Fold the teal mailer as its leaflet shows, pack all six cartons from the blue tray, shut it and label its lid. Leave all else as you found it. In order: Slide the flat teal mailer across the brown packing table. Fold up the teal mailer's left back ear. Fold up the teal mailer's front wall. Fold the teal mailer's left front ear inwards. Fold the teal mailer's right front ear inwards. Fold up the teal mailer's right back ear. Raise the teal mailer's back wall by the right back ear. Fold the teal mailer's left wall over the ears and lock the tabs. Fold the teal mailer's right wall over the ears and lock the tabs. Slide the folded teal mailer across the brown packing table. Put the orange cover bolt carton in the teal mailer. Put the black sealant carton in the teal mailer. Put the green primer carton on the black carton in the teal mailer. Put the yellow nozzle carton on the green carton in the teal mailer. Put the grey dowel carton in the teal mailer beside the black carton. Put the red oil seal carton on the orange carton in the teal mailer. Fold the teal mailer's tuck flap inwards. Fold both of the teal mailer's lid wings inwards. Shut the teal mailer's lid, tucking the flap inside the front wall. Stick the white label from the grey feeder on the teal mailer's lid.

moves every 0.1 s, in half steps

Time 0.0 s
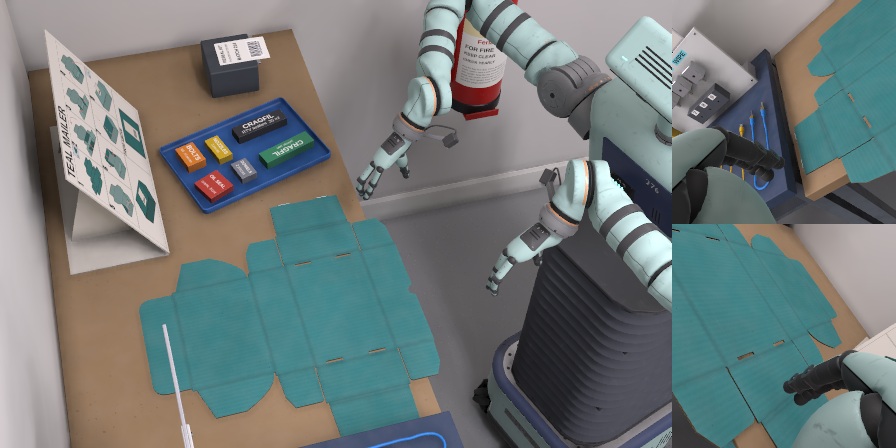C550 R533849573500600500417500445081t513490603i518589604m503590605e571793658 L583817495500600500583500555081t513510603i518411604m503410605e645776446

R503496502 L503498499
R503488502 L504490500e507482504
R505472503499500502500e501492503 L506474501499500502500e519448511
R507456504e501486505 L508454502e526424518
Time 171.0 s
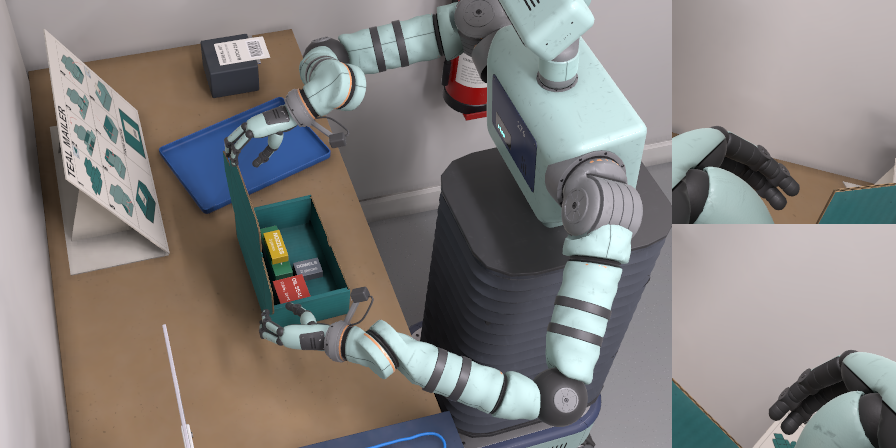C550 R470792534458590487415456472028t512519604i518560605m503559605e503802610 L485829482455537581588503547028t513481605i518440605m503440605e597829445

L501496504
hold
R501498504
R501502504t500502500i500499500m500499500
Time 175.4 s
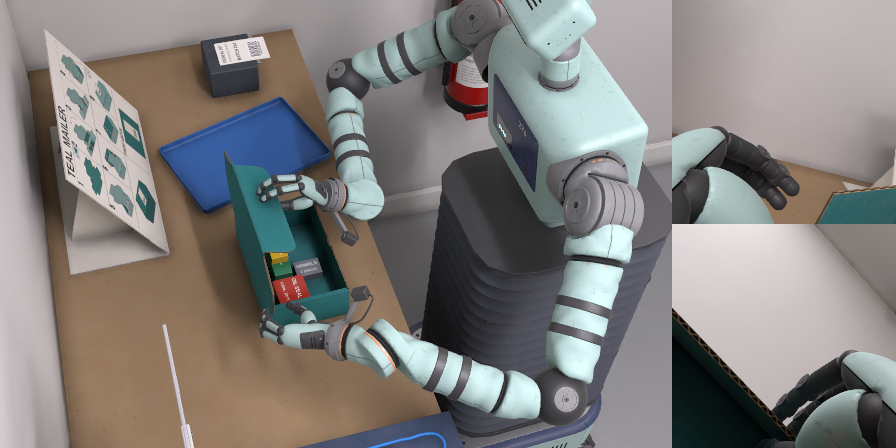C550 R477822536406515469486401495015t512529603i517557606m500558606e514827625 L485829482455537581588503547028t513481605i518440605m503440605e597829445

R496516501502500494500t500491501i501504498m503501497
R496514501502500494500t500491501i501505499m504502498
Ri501505499m504501497
Ri501503499
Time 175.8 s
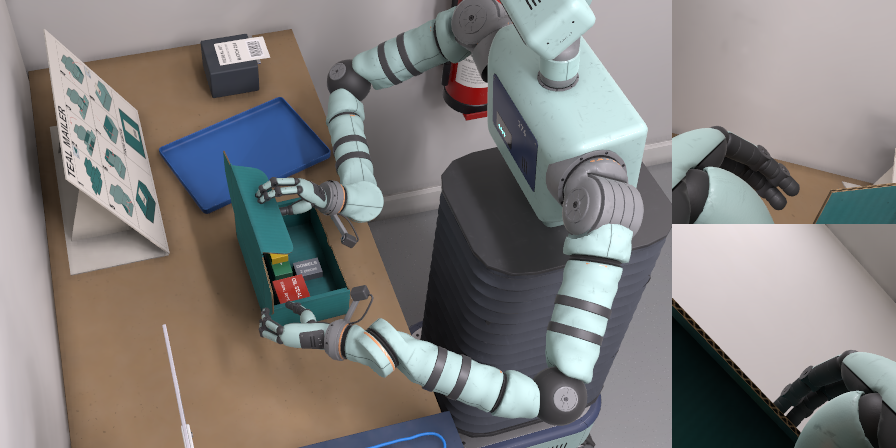C550 R477825536406517469484402494032t512520604i518564604m504565605e515828625 L485829482455537581588503547028t513481605i518440605m503440605e597829445

Ri501500500m502495498
Ri500498500m501494499
Rm501492499
R500502500t501500500i500496500m500491499
R498506499501500498500i500496501m500491499
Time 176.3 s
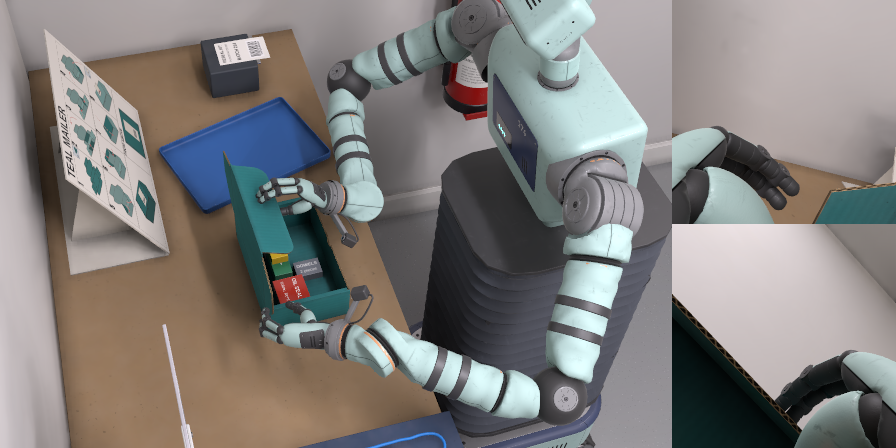C550 R477825536406517469483402495033t512519604i518564604m505564605e515828625 L485829482455537581588503547028t513481605i518440605m503440605e597829445

R498510499501500496500i500496501m500490499
R498510499i500496501m500489499
Rt500497500i500499500m500492499
R505488503504500493500
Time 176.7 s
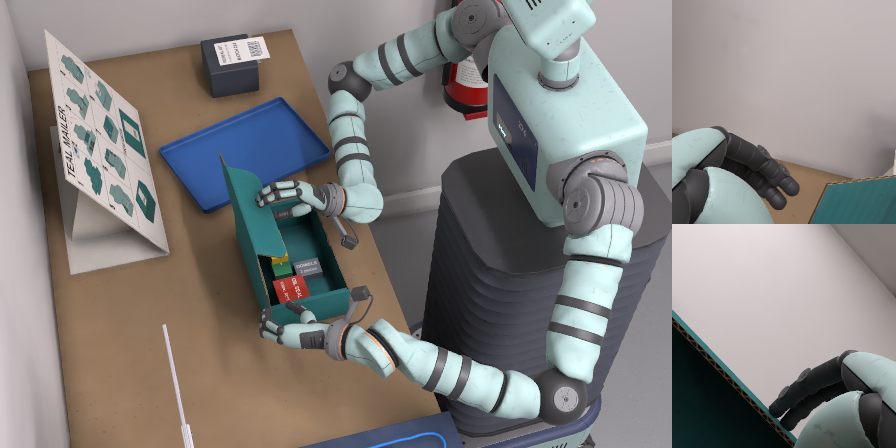C550 R477826536407519469482402494030t513519604i518562606m505561606e515828624 L485829482455537581588503547028t513481605i518440605m503440605e597829445

R515470506506500487500i499501499m499495498e490486508
R517460507505500481500i499502500m499496498e490484508
R519456507507502475500i500501500e492486506
R526454511509500473500m499499500
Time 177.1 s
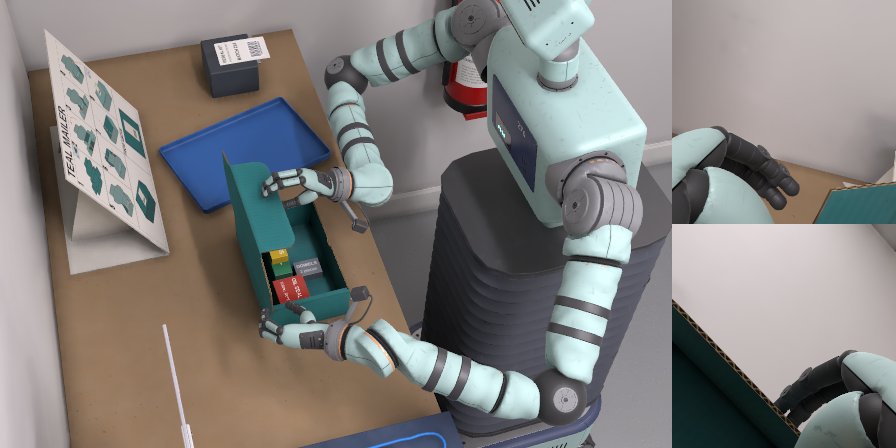C550 R480819537410533471468406490032t513516604i517563605m504558604e513825626 L485829482455537581588503547028t513481605i518440605m503440605e597829445

R536456514509500475500i500499500m499501500
R542456515508500477500m499502501
R541456517506500477500t500502500i500498500m500500501
R521466530496496474500t500503500m500500501e505506512
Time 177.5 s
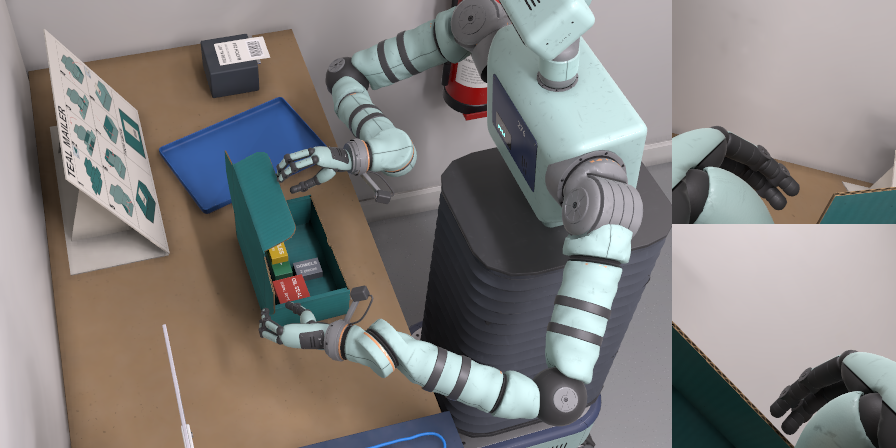C550 R488811540419551473451414484032t513516604i518562605m503559605e515827625 L485829482455537581588503547028t513481605i518440605m503440605e597829445

R494480548484492473500t501509499i500495499m500498500e501492550
R478486558479490472500t500501500i500499500m500501500e505484576
R478486560479490472500i500499500e509478583
R478488560478490474500e514470587
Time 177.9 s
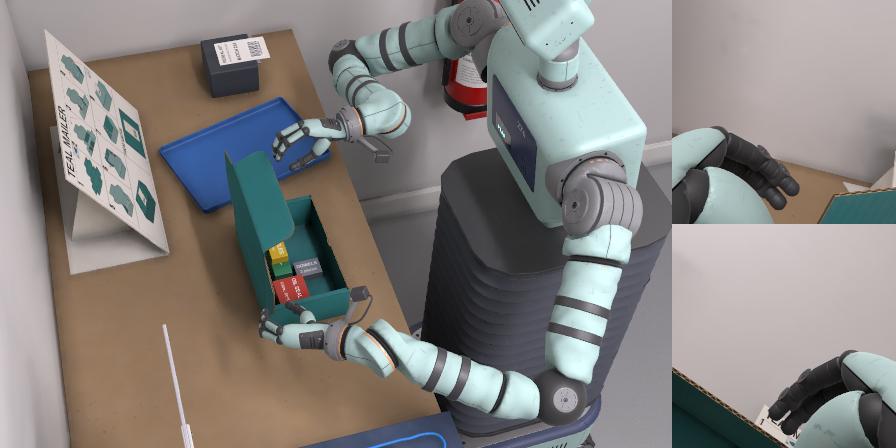C550 R486808551434563459435425490027t513520604i518560605m503559605e516824639 L485829482455537581588503547028t513481605i518440605m503440605e597829445

R478490558476490473500t500499500e517466591
R475492555477488471500
R472498551479488472500
R467506547479488472500
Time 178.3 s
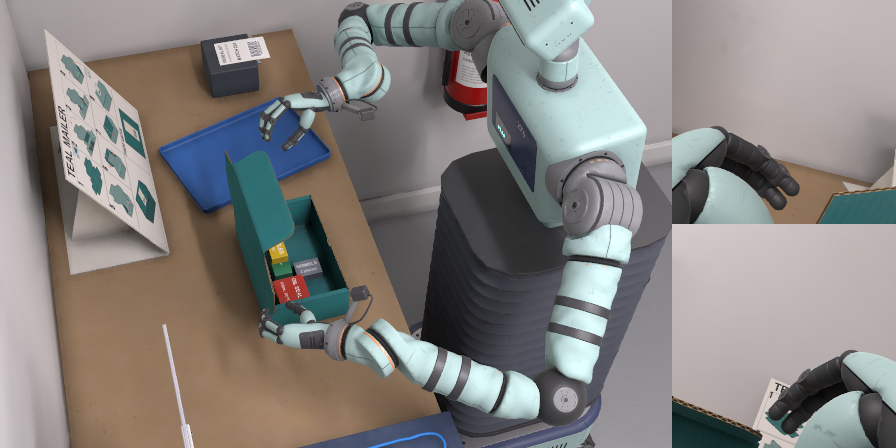C550 R481807562453567443420440496028t513519604i518559605m503560605e521816659 L485829482455537581588503547028t513481605i518440605m503440605e597829445

R463514546478490474500
R460520541478490474500
R459528537479488472500
R455532536477488471500
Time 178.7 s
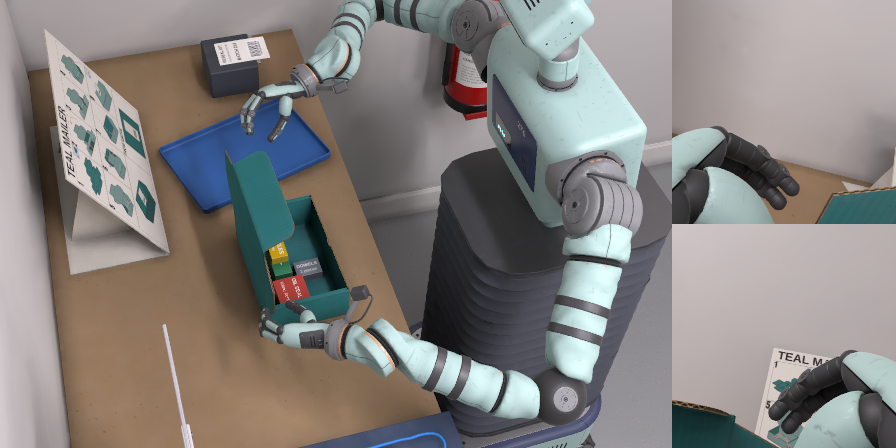C550 R472812570473565429409458497028t513519604i518559605m503560605e529809672 L485829482455537581588503547028t513481605i518440605m503440605e597829445

R455532536477488471500
R456532534479488472500e506460518
R456532532479488472500e494450509
R463530521480490474500e482448497
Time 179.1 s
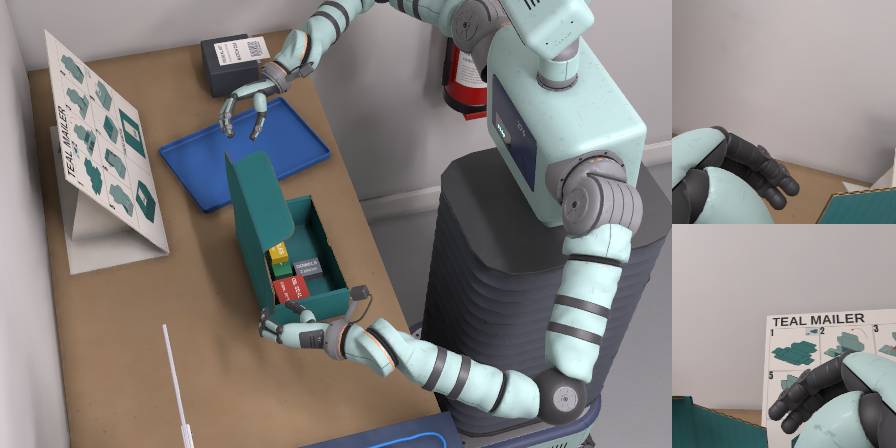C550 R462820577493555417403478493028t513519604i518559605m503560605e531801676 L485829482455537581588503547028t513481605i518440605m503440605e597829445

R471526507481490478500
R478524498483492479500
R481520495486494482500
R483518493489496487500
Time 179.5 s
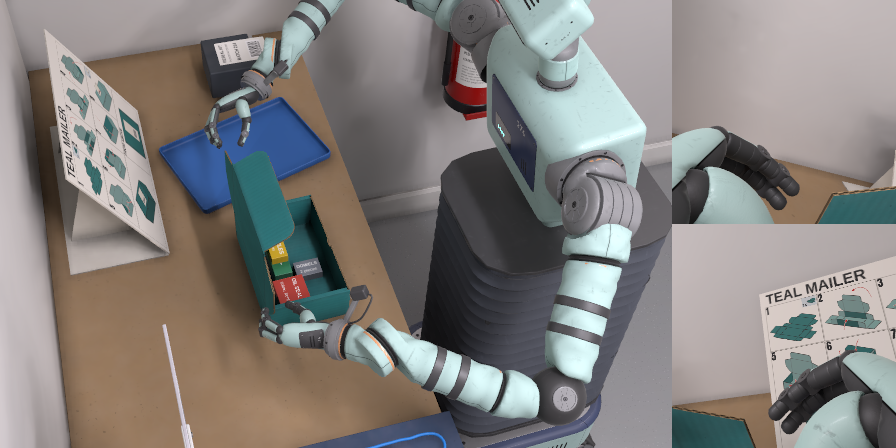C550 R457825577507543410401493489028t513519604i518559605m503560605e523784671 L485829483455537581588503547028t513481605i518440605m503440605e597829445

R487516493491496487500
R492518490493496486500
R496510493496498491500
hold
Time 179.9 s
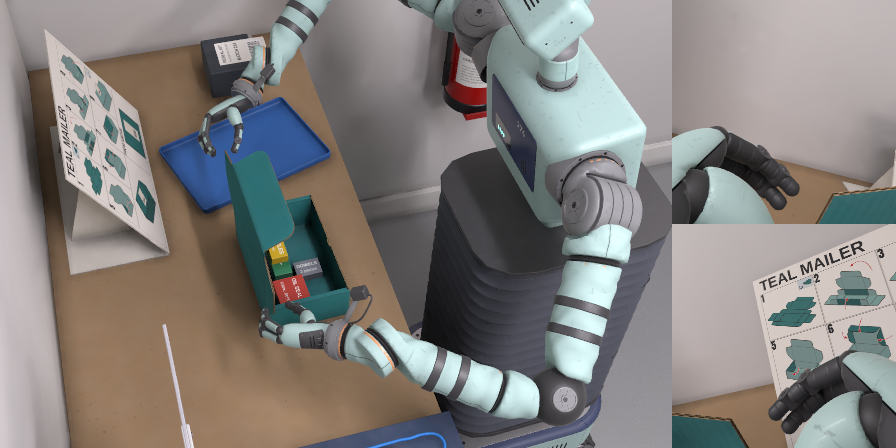C550 R454829576512537408401500487028t513519604i518559605m503560605e518779665 L485829482455537581588503547028t513481605i518440605m503440605e597829445

R504498499
hold
hold
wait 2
R505496497
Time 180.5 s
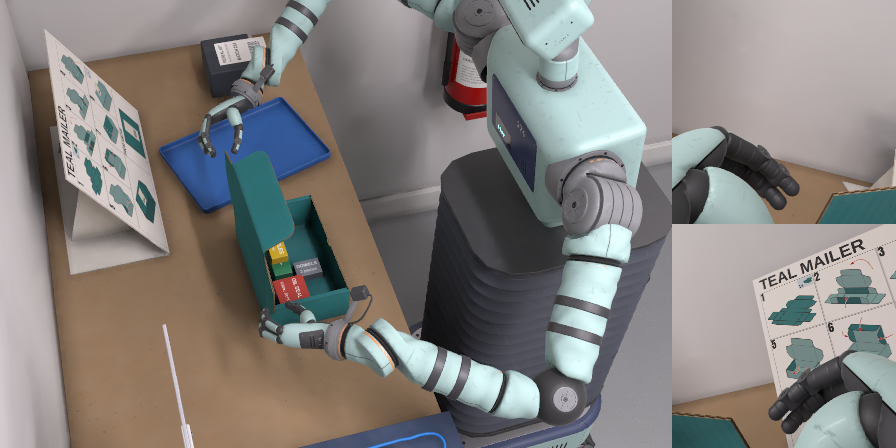C550 R454829576513537408401501487028t513519604i518559605m503560605e518779665 L485829482455537581588503547028t513481605i518440605m503440605e597829445

hold
hold
hold
R507498481499496502500 L495496519500502500500
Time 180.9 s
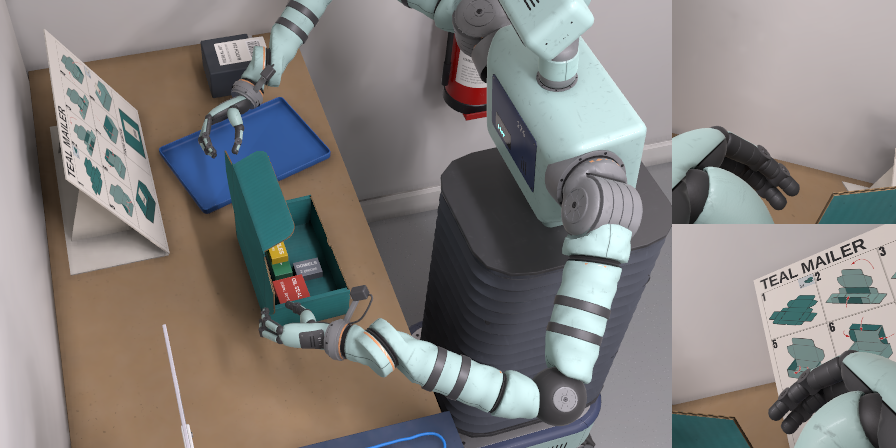C550 R455829575513537408401500486028t513519604i518559605m503560605e518780665 L485829483455537581588503547028t513481605i518440605m503440605e597829445

R514498462499494504500t500502500i500498500m500497500 L488496538500504500500t500496500i500503500m500503500
R516498457498494506500t500505500i500496500m500495500 L487498542500506500500t500494500i500505500m500505500
R515498460499494504500i500496500m500495500 L487498540500506500500i500505500
R516496465t500504500i500496500m500496500 L490496537i500502500m500501500
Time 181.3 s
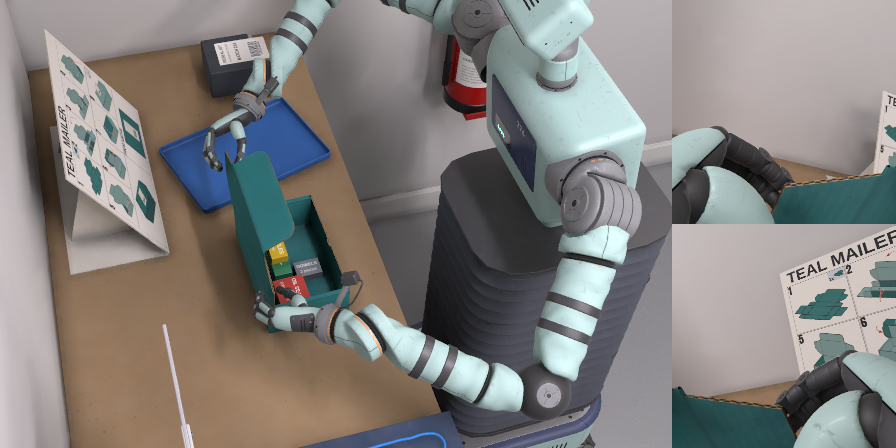C550 R457829566516537409402497482019t513523604i518556605m503555605e516784662 L482829492459537583590503544019t513476605i518445605m503445605e592831448

R514494471t500505499i500496499m500498499e492520490 L494496531t500489497i500507498m500503499
R510496484t499500500i500499500m500499500 L499496518t500498499i500502499m500501500
R505496495499500502500t500504499i500498499m500498499 Lt500493498i500505499m500503499
Rt501510497i500493498m500496499 Lt500505501i500498501m500500501
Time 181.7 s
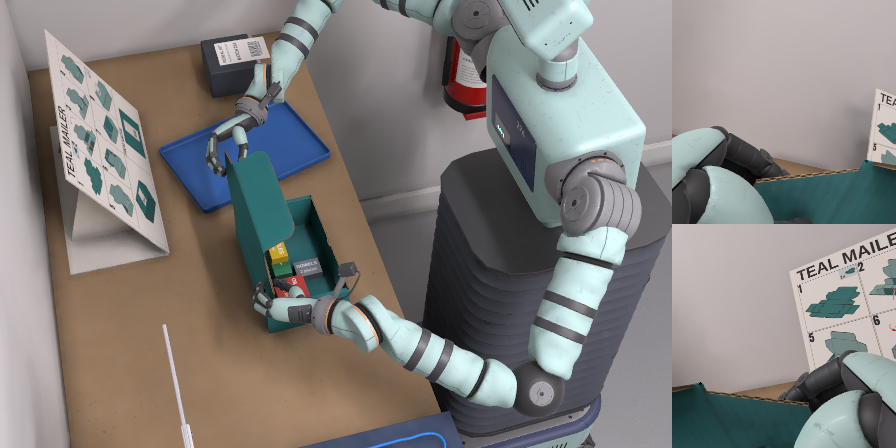C550 R459829563516537408402497482013t513527604i518553604m503553604e515787662 L481829495459537583590503543009t513470603i518449604m503447605e589832450

Rt500502501i500497501m500498501 Lt500502501i500499501m500502500
Rt500500501m500497501 Lt500500502i500502501m500504501
Rt499499502i500499501m500497501 Lt500498501m500505500
Rt500503501i500495500m500495500 Lt500496500i500505500m500505500
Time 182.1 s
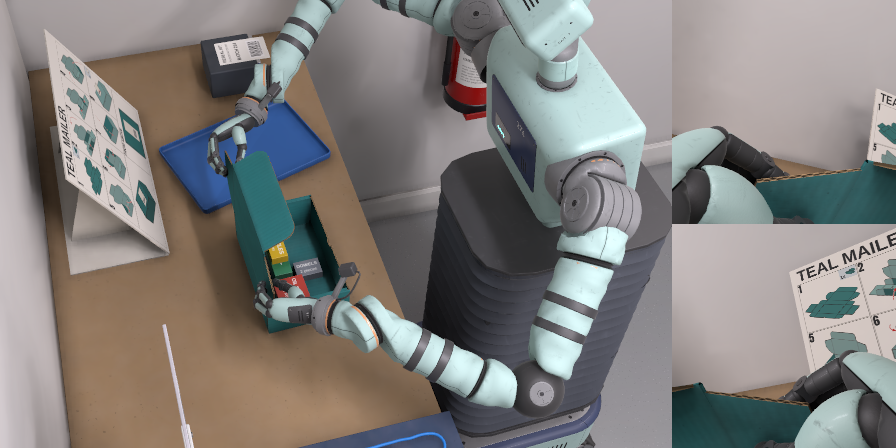C550 R458829563516537408402497482007t513529605i518549605m503549605e515787662 L481829495459537583590503543008t513471605i518450606m503451605e589832450

Rt500504500i500494500m500495500 Lt500494500i500506500m500505500
Rt500506500i500495500m500494500 Li500506500m500505500
Rt500504499i500496499m500499499 Lt500495500i500506500m500505500
Rt501511496i499493497m500497498 Lt500494498i500504498m500502499
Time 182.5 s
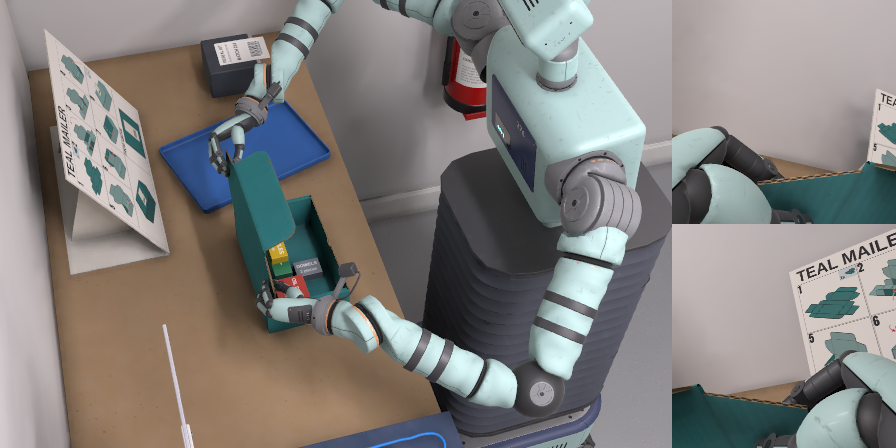C550 R458829563516537408402497482000t513533605i518545606m503546606e515787662 L481829495459537583590503544000t513468605i518455606m503455606e589832450

Rt502521490i499488494m501494496 Lt501484493i499509495m500504497
Rt503526486i499484491m501491495 Lt503475487i498515492m501507495
Rt503524487 Lt503474487i498516492m501509495
Rt503524488i498483492m500490495e502512501 Li498517492
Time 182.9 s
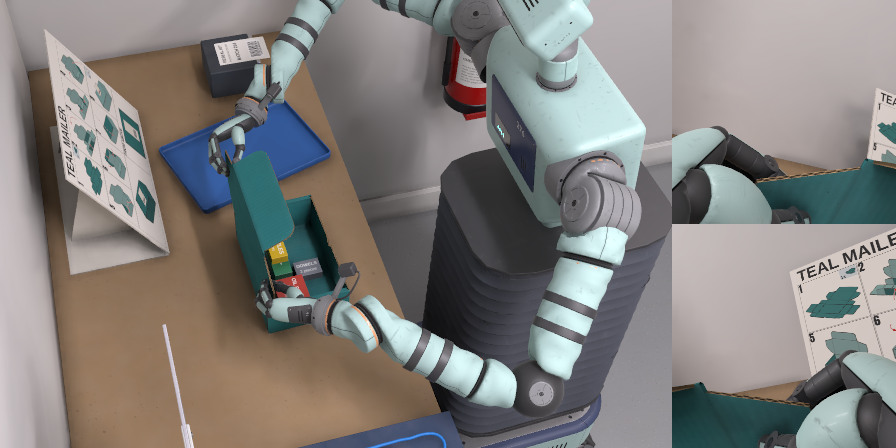C550 R458829563516537408402497481000t513535604i516544605m504545605e515787662 L481829495459537583590503543000t513465604i519456605m504455605e589832450

Ri500483492
R504498501e502516501
R507498496500504500500 L504498501500496500500
R510500492500512500500e529602514 L506498502500486500500
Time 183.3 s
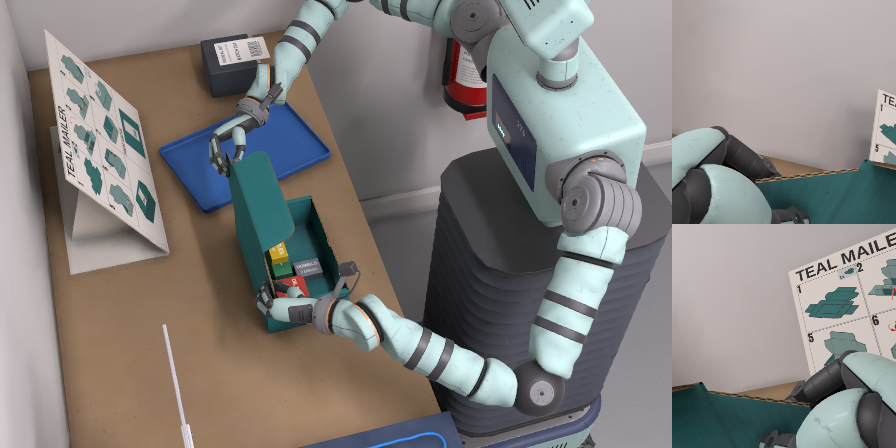C550 R459829562514537408401497484000t513535604i517544605m503545605e517793663 L481829495456537582589503546000t513465604i517456605m504455605e590833450

R511500499500520500500e543634509 L509500504502480501500
R510500503498526499500 L508500508502476501500
R510502501498532499500 L508502508500468500500
R510504501498538499500 L508502508500464500500
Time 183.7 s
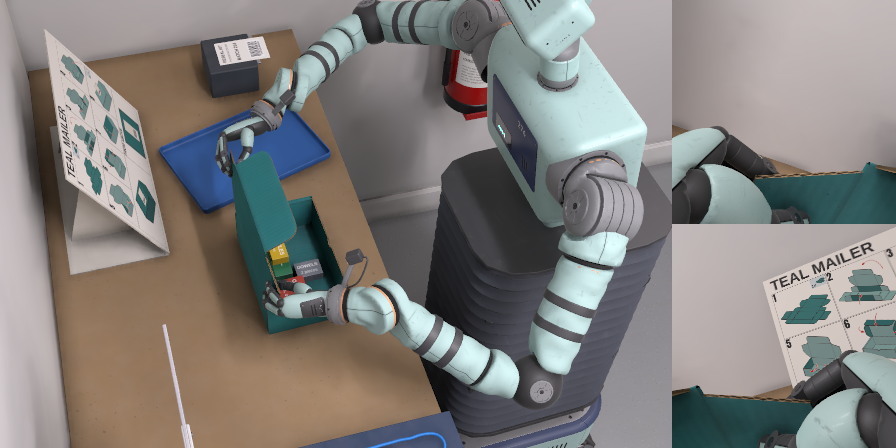C550 R460829563495537407400497504000t513535604i517544605m503546605e527819663 L482829495440537571577503563000t513465604i517456605m504454605e592842459

R514504502498540499500 L510504511502462501500
R516504500498540499500 L511504513502460501500
R517504498498538499500 L513504514502460501500m500511494
R518504496498538499500 L510504517500460500500e498536593
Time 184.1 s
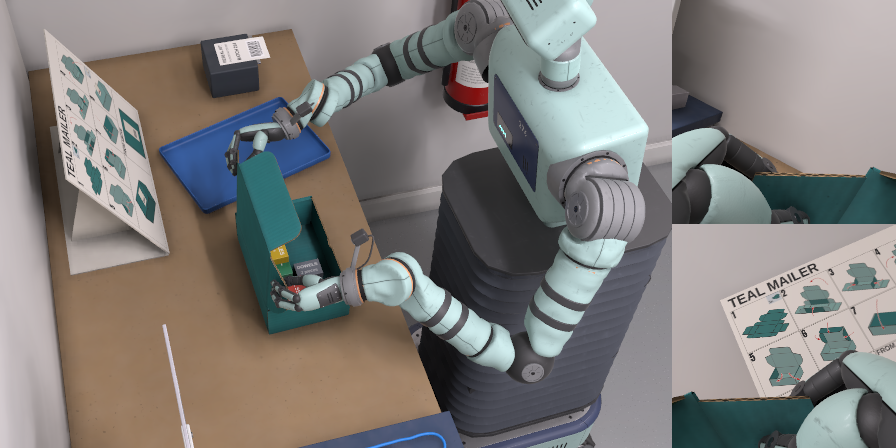C550 R463829563468536412406498533000t512535604i517544605m504547606e537840653 L485829497422535552556502583000t512465604i517456605m504454606e593854478

R521502491500540500500 L511504521501460498500e495522575
R524502486500540500500t503516493i499489495m500492496 L509502527502462499500t503484493i500511495m500508496e490512560
R528502479498536499500t501504499i500497499m500498499 L507502537502462501500t501497499i500503499m500502499e484506554
R528500472498530499500t500499500i501500500m501500500 L506502541500466500500t500502501i499500500m500501500e480502544
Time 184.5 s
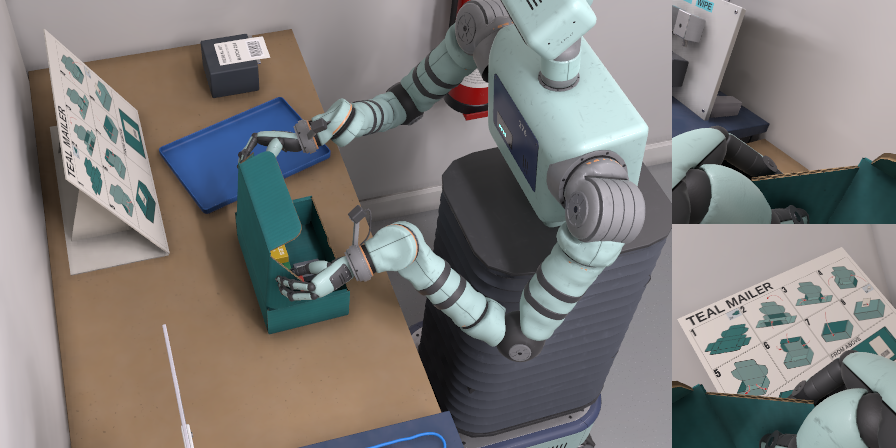C550 R467829562445535424419498558000t512536604i517546606m503548606e545852636 L487829501411535528530502595000t513464604i518453606m505452606e592857492

R523498477498518499500t500497501i501500500m501501500 L506498533500482500500t499503500i499500499m500500499e484500523
R517496484t500497500i500500499m500501500 L505496520t499502500i499502499e493498504
R514496487t500496500i499500499m500502499 L504496516t499502500i500502499m500499500e498498501
R516496486m500502499 L504496516t500504500i500500499m500497500
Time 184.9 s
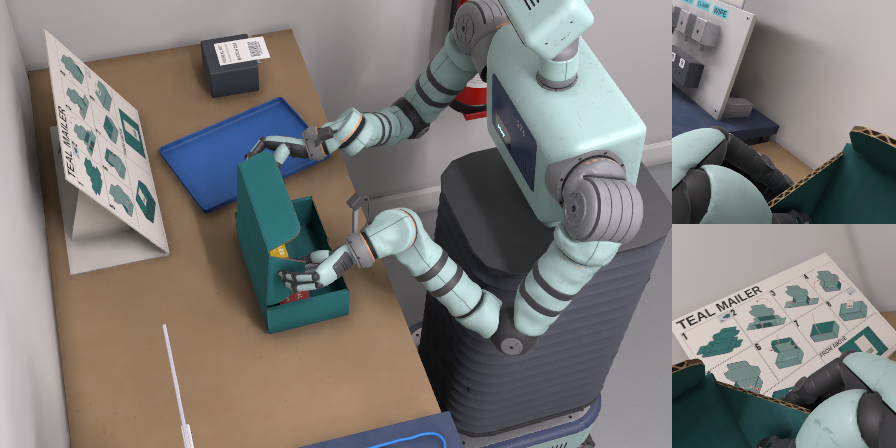C550 R469829560440535428422498563006t512532604i517551606m504551606e548856628 L488829505409535523525502597004t512467604i517450606m505451606e590857494

R517496484500496500500t500493501i499503499m500505499 L504496516500502500500t500508500i500496498m500492499
R515496483500494500500t500495500i500501498m500503499 L504496518500504500500t500504500i500500498m499496499
R513498483500492500500t500492500i500504498m500506499 L504498518500506500500t500508500i500496498m499493499
R513498483500492500500t501496500i501500498m500502499 L502498517502508501500i501499499m499495500
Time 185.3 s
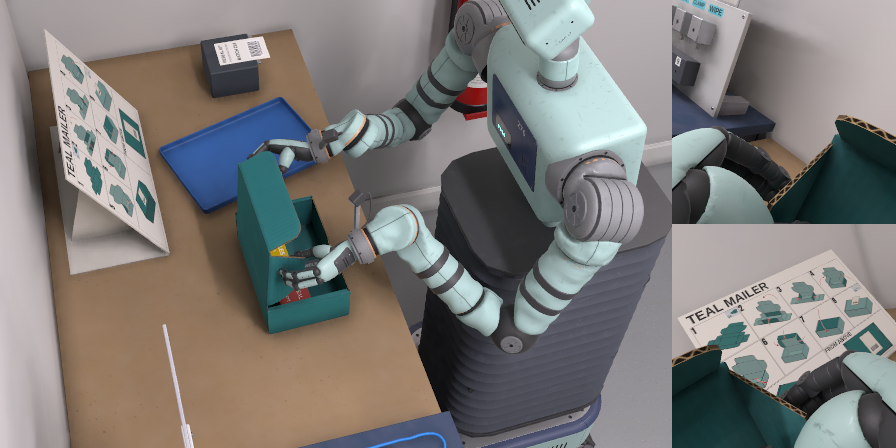C550 R472830557443535426421498561020t512525604i517558605m504558605e549856628 L488829508410535525527502596020t512475604i517441605m504442605e590858495

R513496483502492501500t501493500i501504499m499506499 L502496517500508500500t501508501i501497499m499492500
R513496483502488501500t500494500e489494510 L502496517500510500500m499494500
R513496483500486500500t500493500i500503499m500506499e487492517 L502496517500512500500t500506500i501500499e496494476
R512496485500484500500t500494501i500501500m500505500e487492517 L499496518500514500500t500505500i501501499m500498500e495492465
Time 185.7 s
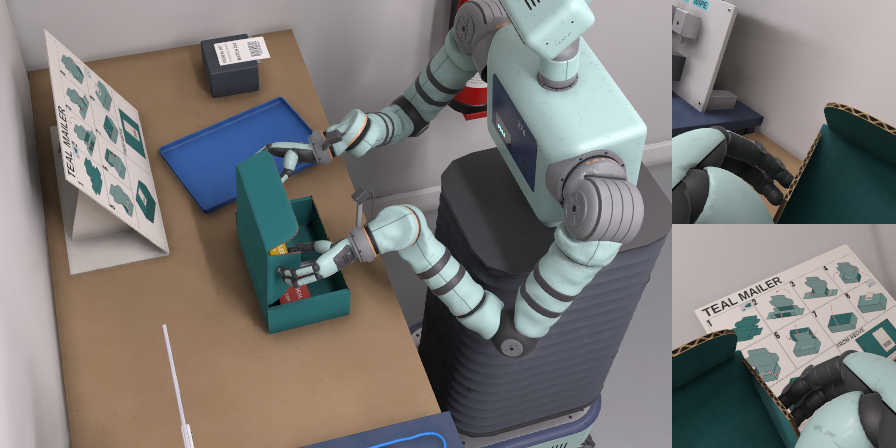C550 R474829555448535422417498555035t512518604i518567604m503564604e548855629 L488829511412536531534502594036t513482605i518432605m503435605e590857493

R510498484500482500500t500495500i500501500e486490521 L500498516500518500500t500506500
R508498492500480500500t500494500i500501500m500503501e483486535 L504498509500520500500t500506500i501503499m501498500
R506500516502474501500t500493500i500502500m500505501 L516498488500524500500t500508500i500502500m501495500
R502500540502470501500t500494500 L525500467500530500500m500495500
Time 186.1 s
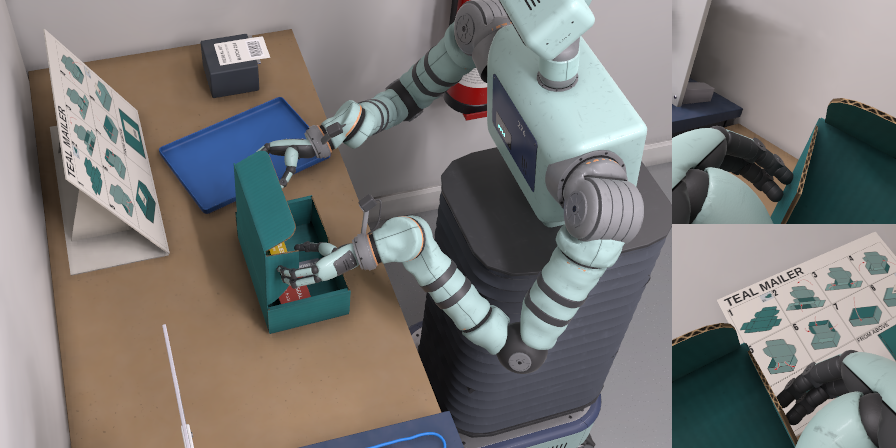C550 R475830557461536415409498541048t512511604i518572604m503569605e545852638 L490830510418536545548502588046t512489605i518429604m504432605e592856484

R494502548500466500500i500500501 L524502455498534501500
R483504549500464500500i500498501 L518502449498536501500e538448378
R477502554502466501500 L514502440500532500500i500500501
R471500556502472501500 L509502434500528500500
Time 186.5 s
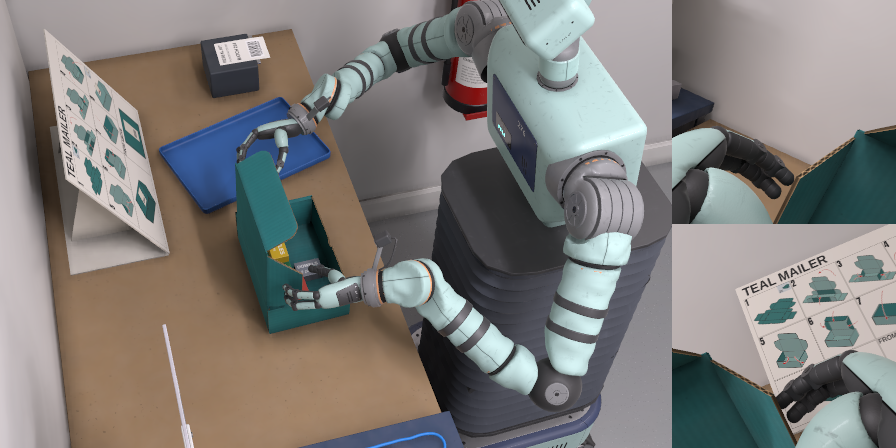C550 R471831568483537409402497518050t512508604i518571605m503571605e542837661 L494831499431536563568503573050t512492605i518430605m503430605e601846460

R460500551500478500500e472404567 L499500434500524500500
R450500541500482500500 L486498436500518500500
R449498522500486500500 L470498451500512500500
R454498500500490500500 L462498471500508500500
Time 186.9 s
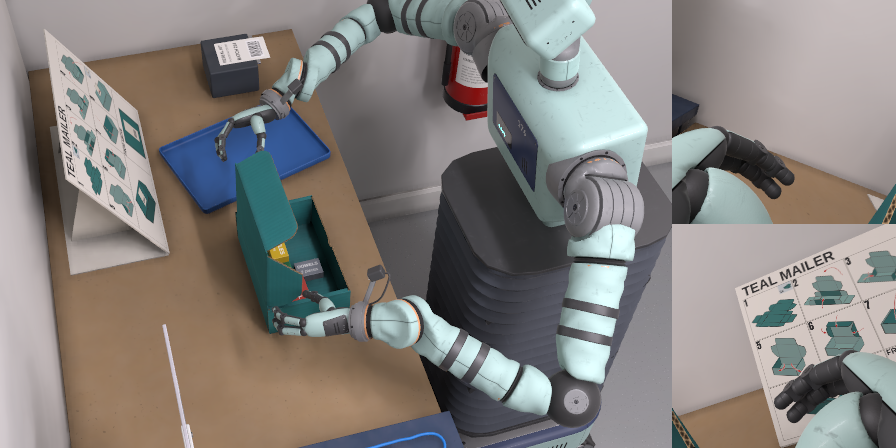C550 R461832574494536407400497505050t512508604i518571605m503571605e534819671 L490831487439536571577503564050t512492605i518430605m503430605e603832446

R467498483500494500500 L464498495500506500500
R484496475 L474498512498504499500
L489496511498502499500
R503496497
